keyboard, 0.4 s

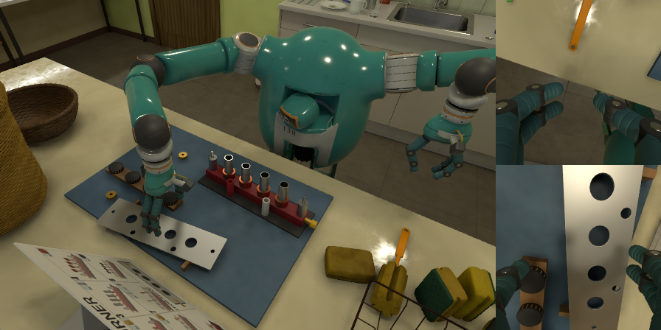R -184 604 490, -1 100 -4, -35 -4 -94, 107, tips 0 -63 146, 12 61 147, -12 61 147. L 438 492 541, 0 100 0, -96 0 28, 32, tips 0 25 145, 12 -24 147, -12 -24 147. Base. Camera 683, 2 67 74, 100 -2 0

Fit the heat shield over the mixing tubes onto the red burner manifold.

R> f1 x1 thumb 0 -5 -1 index 0 4 -1 middle 0 4 -1
